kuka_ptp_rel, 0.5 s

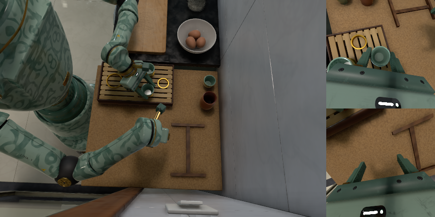R joints 59 20 -36 91 107 -141 5, 551 -144 98, 5 19 -98, 100 2 5, 90. L joints 64 25 -77 119 58 -108 102, 489 29 76, 59 -17 -79, -28 -96 -1, 51. Torso joints 266. Base. Camera 585 -302 914, -2 31 -95, 98 22 4

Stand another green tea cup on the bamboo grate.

R: PTP_REL {A1 -0.02, A2 0.06, A3 -0.03, A4 0.12, A5 0.05, A6 0.00, A7 0.08}
L: PTP_REL {A1 0.12, A2 0.04, A3 0.17, A4 0.27, A5 0.26, A6 -0.30, A7 0.17}
L: GRIP(67.7)
